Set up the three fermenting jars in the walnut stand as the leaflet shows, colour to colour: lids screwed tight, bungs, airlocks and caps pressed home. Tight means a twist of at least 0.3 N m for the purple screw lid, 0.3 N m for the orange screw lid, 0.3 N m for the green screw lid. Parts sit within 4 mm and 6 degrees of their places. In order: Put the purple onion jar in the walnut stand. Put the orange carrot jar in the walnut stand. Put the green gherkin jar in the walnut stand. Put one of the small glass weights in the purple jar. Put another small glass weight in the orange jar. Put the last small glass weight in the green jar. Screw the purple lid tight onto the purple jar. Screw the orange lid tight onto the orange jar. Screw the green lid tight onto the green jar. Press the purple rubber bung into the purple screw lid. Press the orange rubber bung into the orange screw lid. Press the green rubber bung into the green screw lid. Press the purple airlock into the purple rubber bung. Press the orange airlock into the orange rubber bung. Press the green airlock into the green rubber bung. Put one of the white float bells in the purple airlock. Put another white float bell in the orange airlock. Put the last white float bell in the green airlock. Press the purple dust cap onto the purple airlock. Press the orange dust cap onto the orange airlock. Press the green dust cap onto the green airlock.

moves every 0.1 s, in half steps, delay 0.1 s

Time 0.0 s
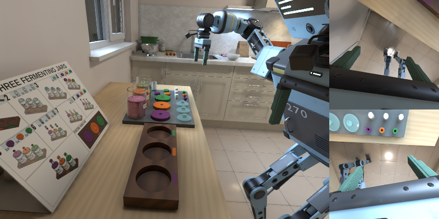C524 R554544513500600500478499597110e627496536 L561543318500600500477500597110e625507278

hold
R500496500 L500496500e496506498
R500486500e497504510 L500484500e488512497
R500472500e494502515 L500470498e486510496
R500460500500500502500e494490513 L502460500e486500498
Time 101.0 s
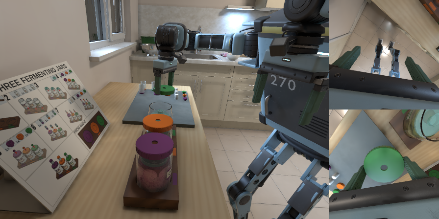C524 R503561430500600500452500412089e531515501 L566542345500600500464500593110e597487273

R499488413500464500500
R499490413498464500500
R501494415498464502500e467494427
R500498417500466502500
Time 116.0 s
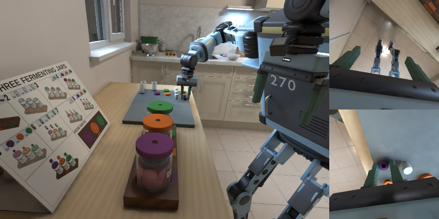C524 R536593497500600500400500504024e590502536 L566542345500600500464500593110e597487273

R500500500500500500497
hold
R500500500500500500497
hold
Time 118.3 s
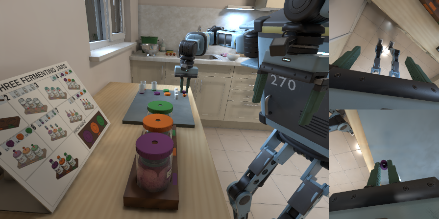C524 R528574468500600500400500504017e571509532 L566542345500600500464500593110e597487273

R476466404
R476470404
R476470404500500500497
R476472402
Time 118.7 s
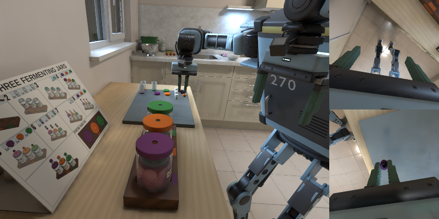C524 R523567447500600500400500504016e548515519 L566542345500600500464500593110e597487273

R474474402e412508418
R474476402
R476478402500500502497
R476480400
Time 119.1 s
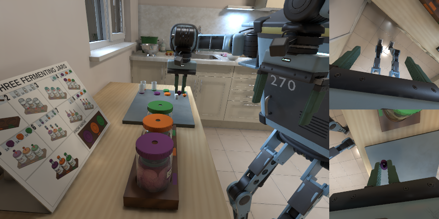C524 R517561425500600500400500504016e530517500 L566542345500600500464500593110e597487273

R474482400
R474484400
R474486400
R475488398e470488401
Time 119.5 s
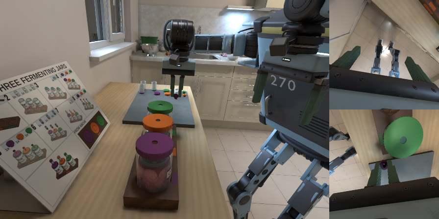C524 R512558403500600500400500504016e520517478 L566542345500600500464500593110e597487273

R475490398
R474492400
R474496400
R475496398
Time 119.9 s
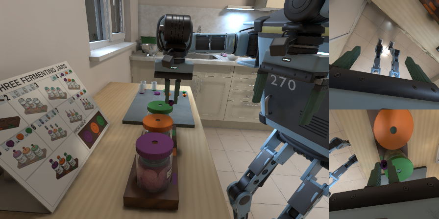C524 R506556380500600500400500504016e516515455 L566542345500600500464500593110e597487273

R475500398
R475504398
R472506400
R474508404
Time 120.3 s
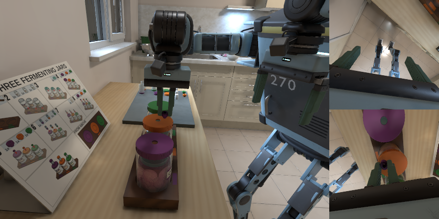C524 R501556358500600500400500504016e519513431 L566542345500600500464500593110e597487273

R477508412
R479508429
R483508445
R490506470
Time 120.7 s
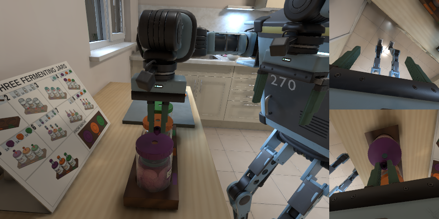C524 R497558342501600500400501504016e527511412 L566542345500600500464500593110e597487273

hold
hold
R498500504500500500506
R500502502500500500506
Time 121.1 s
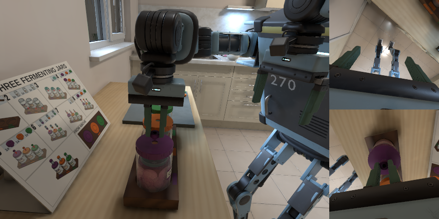C524 R496558341500600500400500504020e528511410 L566542345500600500464500593110e597487273

R501508504500500500506
R501514508500500498506
R499518506e497504510
R500518502500500500506
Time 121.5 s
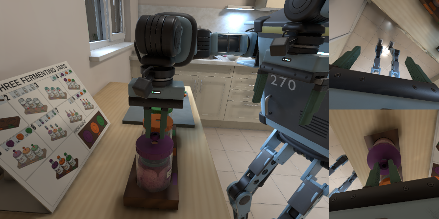C524 R496561342501600500400501504021e527512412 L566542345500600500464500593110e597487273

hold
R500506502500500500506
R502504500500500500506
R500504500
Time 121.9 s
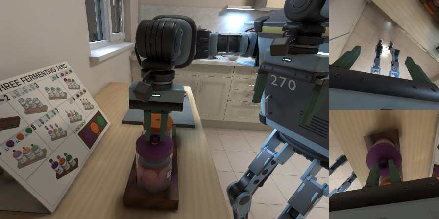C524 R496562342500600499400500504022e527513413 L566542345500600500464500593110e597487273

hold
hold
R498502500500500500510
R498502502500500500509
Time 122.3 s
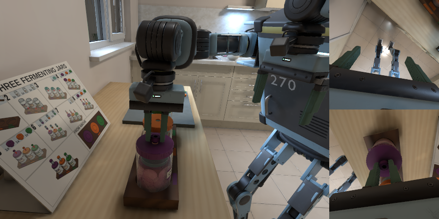C524 R496563342500600500400500504032e527513412 L566542345500600500464500593110e597487273

R500498500500500500500
R500486500
R500478500
R500484500
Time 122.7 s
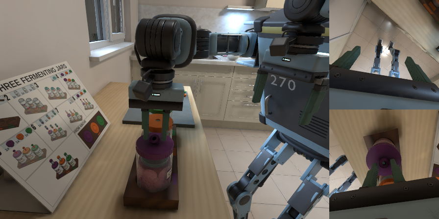C524 R496560342500600500400500504031e527512412 L566542345500600500464500593110e597487273

hold
hold
R500498500500500500497
hold
hold
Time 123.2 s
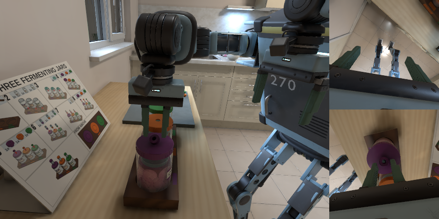C524 R496559342500600500400500504031e527511412 L566542345500600500464500593110e597487273

hold
hold
R500502500500500500497
hold
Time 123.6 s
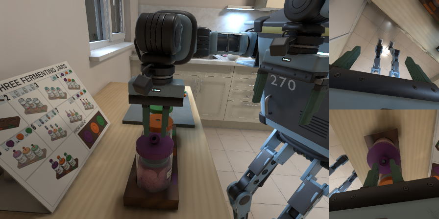C524 R496559342500600500400500504025e527511412 L566542345500600500464500593110e597487273

R500500500500500500497
hold
R500500500500500500497
hold
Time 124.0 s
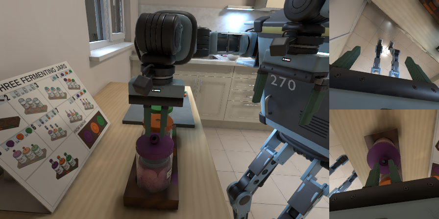C524 R496559342500600500400500504019e527511412 L566542345500600500464500593110e597487273

R500500500500500500497
hold
R500500500500500500497
hold
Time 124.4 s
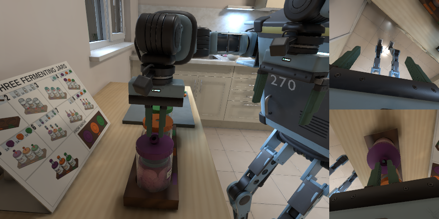C524 R496559342500600500400500504013e527511412 L566542345500600500464500593110e597487273

R500500500500500500497
hold
R500500500500500500497
hold
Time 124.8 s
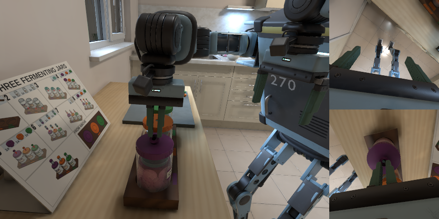C524 R496559342500600500400500504003e527511412 L566542345500600500464500593110e597487273

R500500500500500500497
R500502500
R500508500
R500514500
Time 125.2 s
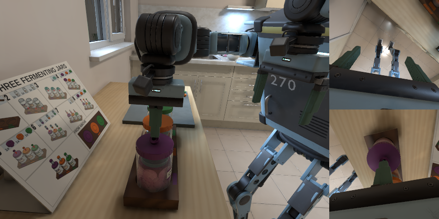C524 R496560342500600500400500504000e527511412 L567542345500600500464500593110e597487273

R500522500
R500528498
R497532496
R497534494
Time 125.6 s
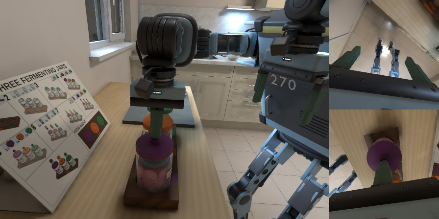C524 R497561343500600500400500504000e527513412 L567542346500600500464500593110e597487273

R495534493
hold
hold
R495508493
R496490498
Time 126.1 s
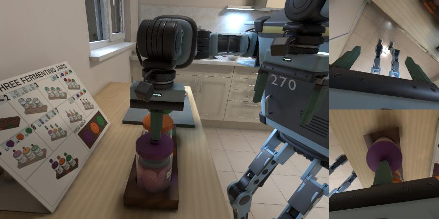C524 R497562343500600500400500504000e527513412 L567542345500600500464500593110e597487273

R502474514
R509464541500500502536
R517472573e463492586
R522484596e460500608
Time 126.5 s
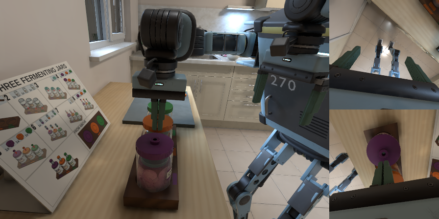C524 R498556351499600500400499504016e521511424 L567542345500600500464500593110e597487273

R523496606500500498500e467508615
R525500606
R525506606
R527508606
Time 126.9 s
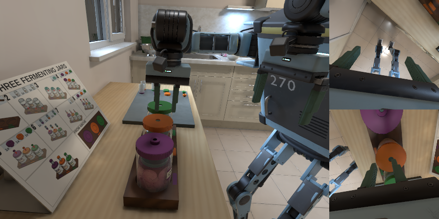C524 R504555374499600499400499504036e516514449 L566542345500600500464500593110e597487273

R525510606
R525514606
R525514606e519506607
R525516606e527504606
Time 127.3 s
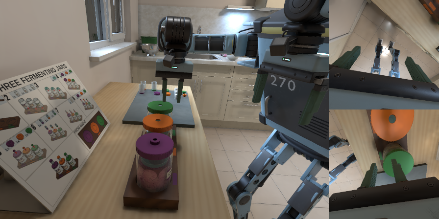C524 R509558397499600499400499504036e518516472 L566542345500600500464500593110e597487273

R525516606e535504605
R525518604
R525520604
R523520604
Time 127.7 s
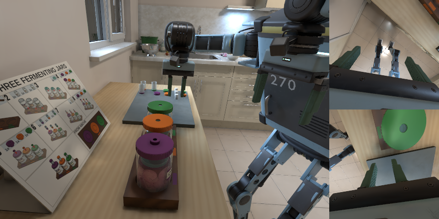C524 R515562420499600500400499504036e527517495 L566542345500600500464500593110e597487273

R523520604
R525520604
R525522604
R523522602
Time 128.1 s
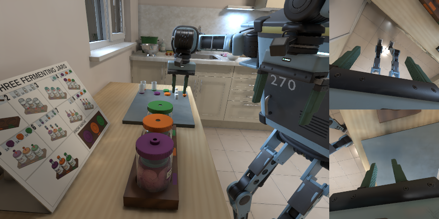C524 R520566443499600500400499504036e545516516 L566542345500600500464500593110e597487273

R523524602
R523524602
R523526602
R524528600e605468544
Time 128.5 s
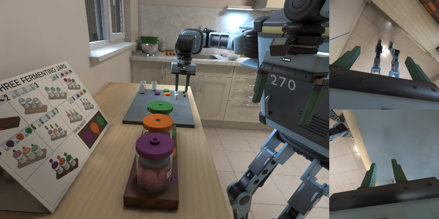C524 R526571466500600500400500504036e567510531 L566542345500600500464500593110e597487273

R524528600e603472533
R524528600e596472522
R524530600e587472513
R524534600e580474508
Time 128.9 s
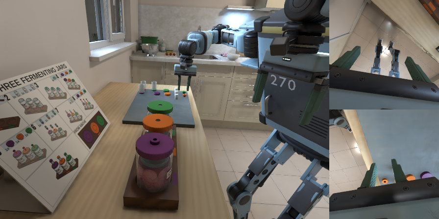C524 R531578489500600500400500504036e589503536 L566542345500600500464500593110e597487273

R520534597500500500500e566478502
R519532589e552482501
R517528571
R512522552
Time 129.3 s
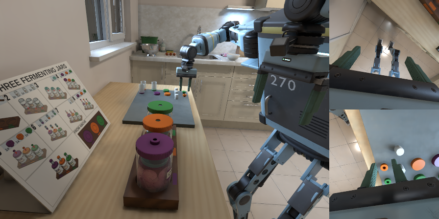C524 R536585508500600500400500504036e600499536 L566541345500600500464500593110e597487273

R507512527
R501502508
hold
hold
R500516500
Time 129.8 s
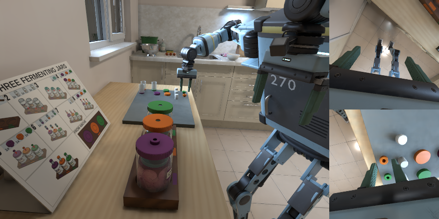C524 R536586512500600500400500504036e602499536 L566542345500600500464500593110e597487273

R500530500
R500532500
R500526500
R500516500
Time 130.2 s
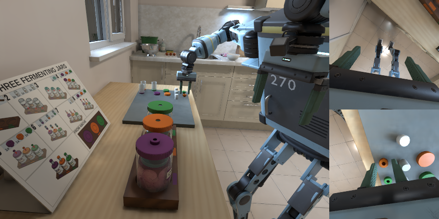C524 R536592512500600500400500504036e599500536 L566542345500600500464500593110e597487273

hold
hold
R500500500500500500497
hold
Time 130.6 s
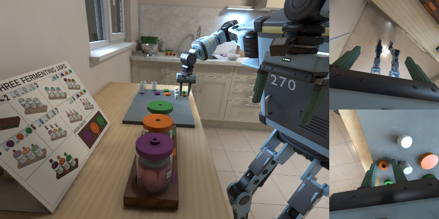C524 R536593512500600500400500504035e598500536 L566542345500600500464500593110e597487273

R500500500500500500497
R500500500500500500497
hold
R500500500500500500497
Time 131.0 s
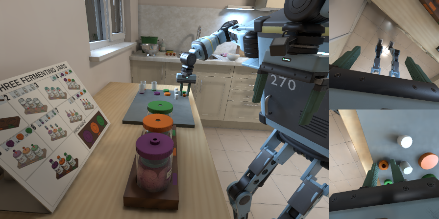C524 R536593512500600500400500504030e598500536 L566542345500600500464500593110e597487273

hold
R500500500500500500497
hold
R500500500500500500497
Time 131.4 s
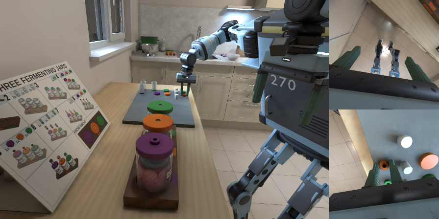C524 R536593512500600500400500504024e598500536 L566542345500600500464500593110e597487273

hold
R500500500500500500497
hold
R500500500500500500497
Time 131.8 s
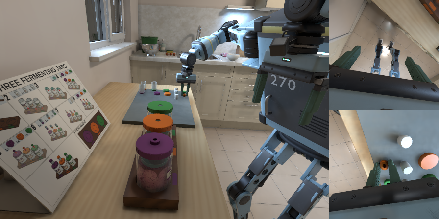C524 R536593512500600500400500504020e598500536 L566542345500600500464500593110e597487273

hold
R500500500500500500497
R500500500500500500497
R500500500500500500497
R500500500500500500497
R500500500500500500497
R500500500500500500497
R500500500500500500497
hold
R500498498500500500497
R499482494
R496466487e510502499
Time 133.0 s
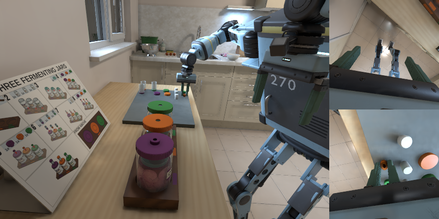C524 R536592511500600500400500504017e599499536 L566542345500600500464500593110e597487273

R490454465500500500497e502506500
R485448440
R480450421
R477456414
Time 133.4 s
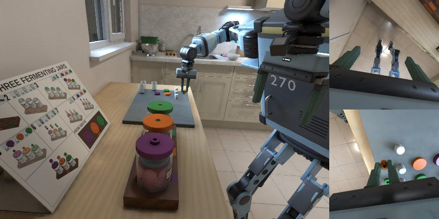C524 R534582501499600500400499504017e596501536 L567542345500600500464500593110e597487273

R475460410
R475462408
R476466406
R474468406
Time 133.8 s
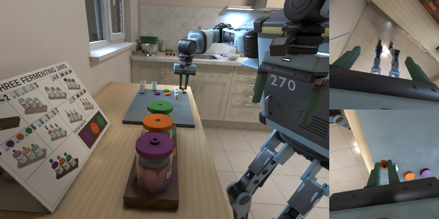C524 R528573481500600500400500504017e579506534 L566542345500600500464500593110e597487273

R474470406
R474472404
R474476404
R474478404e401526439
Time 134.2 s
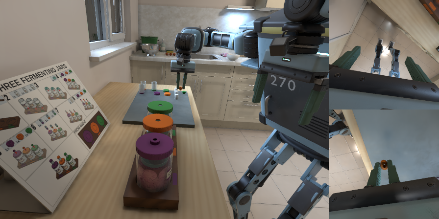C524 R522567460500600500400500504017e557513525 L566542345500600500464500593110e597487273

R474478404e404516429
R472478404
R474482402
R474482402
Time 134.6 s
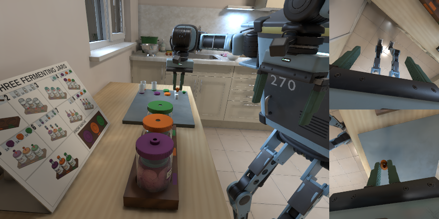C524 R516562438500600500400500504017e537517509 L566542345500600500464500593110e597487273

R472484402
R472486402
R474490400e449496407
R474490400
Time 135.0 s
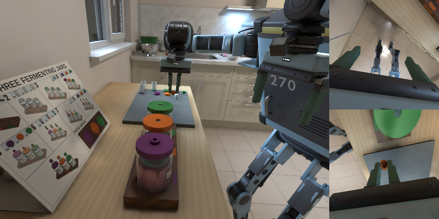C524 R510559416501600500400501504017e523517488 L566542345500600500464500593110e597487273

R472492402
R472494402
R474498400
R474500400
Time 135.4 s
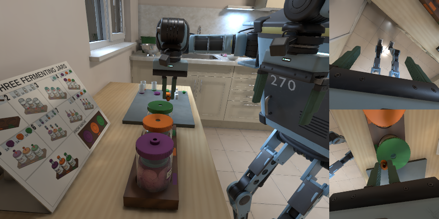C524 R504557394501600500400501504017e517517465 L566542345500600500464500593110e597487273

R474502406
R475502414
R481504431
R486504450
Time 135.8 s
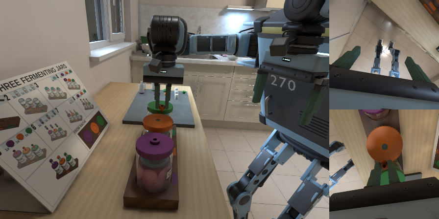C524 R499558374501600500400501504017e516516446 L566542345500600500464500593110e597487273

R491502473
hold
hold
R498500502498500500497
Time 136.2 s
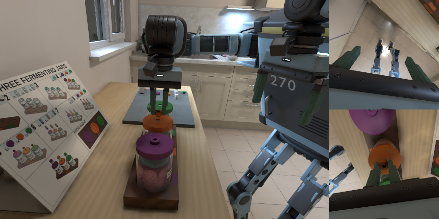C524 R498558369500600500400500504021e517516442 L566542345500600500464500593110e597487273

Re499494504
R500500500500500500500
R500500500500500500506
R502502500500500500500
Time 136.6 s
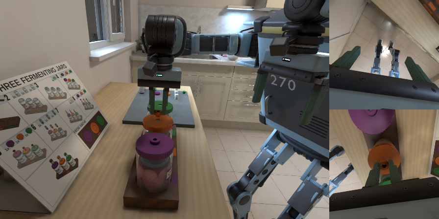C524 R497558369500600499400500504023e517515443 L566542345500600500464500593110e597487273

R501508504500500500506
R501514506
R499518504
R500516502500500500506
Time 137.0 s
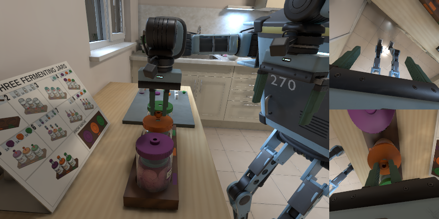C524 R498560370500600499400500504023e517517444 L566542345500600500464500593110e597487273

R500510500
R500504500
hold
hold
hold
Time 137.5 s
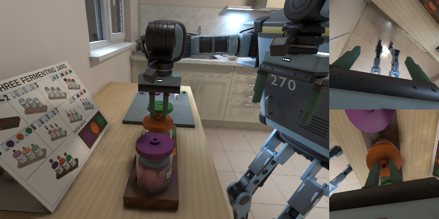C524 R497562370500600499400500504023e517517444 L566542345500600500464500593110e597487273

R500500500500500500510
R500500500500500500508
hold
hold
R500498500
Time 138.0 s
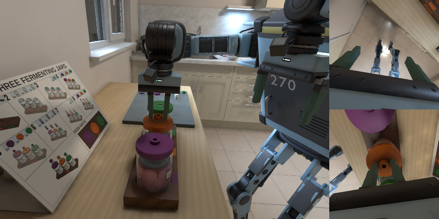C524 R497562370500600499400500504031e517517444 L566542345500600500464500593110e597487273

R500488500
R500480500500500500497
R500486500
R502496500500500500497
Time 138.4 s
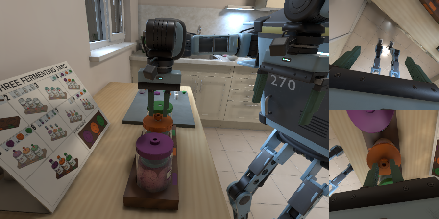C524 R497559370500600499400500504028e517516444 L566542345500600500464500593110e597487273

hold
R500500500500500500497
hold
R500500500500500500497
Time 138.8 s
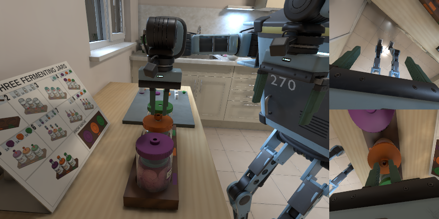C524 R498559370500600499400500504022e517516444 L566542345500600500464500593110e597487273

hold
R500500500500500500497
hold
R500500500500500500497
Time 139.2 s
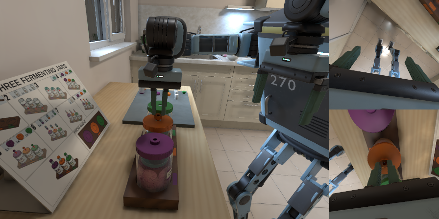C524 R498559370500600499400500504016e517516444 L566542345500600500464500593110e597487273

hold
R500500500500500500497
hold
R500500500500500500497
